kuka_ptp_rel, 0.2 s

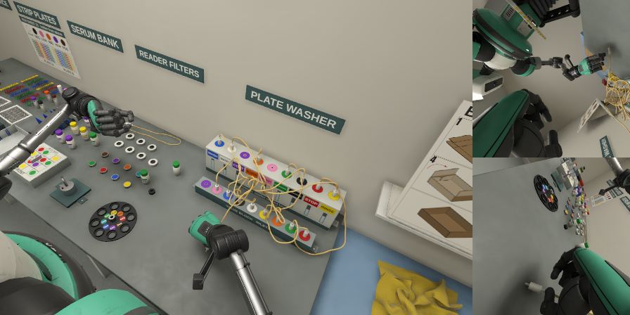R joints 22 52 -50 120 54 -46 -42, 387 -84 40, 37 -1 -93, 8 100 2, 6, tips 18 32 106, 18 62 107, 7 44 74, -10 40 66, -21 39 59. L joints 21 37 1 82 132 -98 -169, 464 225 276, 54 -84 10, 84 54 0, 6, tips 17 -32 106, 18 -62 108, 6 -44 74, -10 -40 66, -21 -39 59. Torso joints 354. Base. Camera 77 -306 754, 63 32 -70, 51 -86 7

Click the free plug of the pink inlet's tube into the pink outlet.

R: PTP_REL {A1 0.84, A2 0.23, A3 -0.64, A4 -1.62, A5 3.51, A6 0.71, A7 -4.37}
R: GRIP(6.3)
